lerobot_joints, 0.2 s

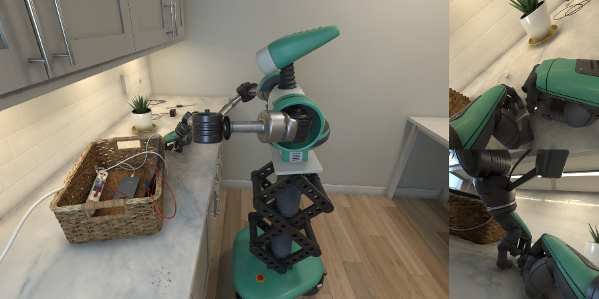R joints 69 63 -94 115 122 23 -31, 526 -76 930, 45 62 -64, 71 18 68, 0, tips 21 44 80, 17 48 124, 6 44 74, -10 40 66, -24 38 60. L joints 102 20 -108 97 52 -57 83, 537 -50 911, 4 -7 -100, -98 20 -5, 11, tips 18 -29 107, 18 -66 108, 6 -44 74, -10 -41 66, -22 -39 59. Torso joints 257. Base. Camera 236 1007 1494, 4 -88 -47, -100 -5 1
{"right_j1.pos": 69.4, "right_j2.pos": 62.8, "right_j3.pos": -94.3, "right_j4.pos": 114.7, "right_j5.pos": 122.2, "right_j6.pos": 23.0, "right_j7.pos": -30.6, "right_grip.pos": 0, "right_thumb_x.pos": 21.3, "right_thumb_y.pos": 43.9, "right_thumb_z.pos": 80.3, "right_index_x.pos": 17.2, "right_index_y.pos": 47.6, "right_index_z.pos": 124.4, "right_middle_x.pos": 6.2, "right_middle_y.pos": 44.0, "right_middle_z.pos": 74.0, "right_ring_x.pos": -9.8, "right_ring_y.pos": 40.3, "right_ring_z.pos": 65.9, "right_little_x.pos": -23.9, "right_little_y.pos": 37.8, "right_little_z.pos": 60.1, "left_j1.pos": 101.6, "left_j2.pos": 20.5, "left_j3.pos": -108.3, "left_j4.pos": 97.2, "left_j5.pos": 52.0, "left_j6.pos": -57.4, "left_j7.pos": 82.8, "left_grip.pos": 11, "left_thumb_x.pos": 17.6, "left_thumb_y.pos": -28.6, "left_thumb_z.pos": 107.5, "left_index_x.pos": 17.8, "left_index_y.pos": -65.5, "left_index_z.pos": 107.7, "left_middle_x.pos": 6.1, "left_middle_y.pos": -43.6, "left_middle_z.pos": 74.4, "left_ring_x.pos": -9.5, "left_ring_y.pos": -40.5, "left_ring_z.pos": 65.7, "left_little_x.pos": -21.7, "left_little_y.pos": -39.2, "left_little_z.pos": 59.1, "t1.pos": 257.2, "forward.pos": 0.0, "left.pos": 0.0, "turn_left.pos": 0.0}

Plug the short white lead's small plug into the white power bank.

{"right_j1.pos": 68.6, "right_j2.pos": 62.4, "right_j3.pos": -93.9, "right_j4.pos": 114.2, "right_j5.pos": 120.9, "right_j6.pos": 23.1, "right_j7.pos": -29.0, "right_grip.pos": 0, "right_thumb_x.pos": 21.0, "right_thumb_y.pos": 43.8, "right_thumb_z.pos": 80.0, "right_index_x.pos": 17.1, "right_index_y.pos": 47.3, "right_index_z.pos": 124.7, "right_middle_x.pos": 6.2, "right_middle_y.pos": 44.0, "right_middle_z.pos": 73.9, "right_ring_x.pos": -10.0, "right_ring_y.pos": 40.1, "right_ring_z.pos": 66.2, "right_little_x.pos": -24.9, "right_little_y.pos": 37.8, "right_little_z.pos": 60.1, "left_j1.pos": 101.3, "left_j2.pos": 20.3, "left_j3.pos": -108.5, "left_j4.pos": 96.9, "left_j5.pos": 51.7, "left_j6.pos": -57.2, "left_j7.pos": 83.0, "left_grip.pos": 4, "left_thumb_x.pos": 17.5, "left_thumb_y.pos": -33.5, "left_thumb_z.pos": 106.3, "left_index_x.pos": 17.8, "left_index_y.pos": -60.5, "left_index_z.pos": 107.7, "left_middle_x.pos": 6.1, "left_middle_y.pos": -43.7, "left_middle_z.pos": 74.6, "left_ring_x.pos": -9.5, "left_ring_y.pos": -40.0, "left_ring_z.pos": 64.9, "left_little_x.pos": -21.5, "left_little_y.pos": -39.0, "left_little_z.pos": 59.1, "t1.pos": 256.9, "forward.pos": 0.0, "left.pos": 0.0, "turn_left.pos": 0.0}
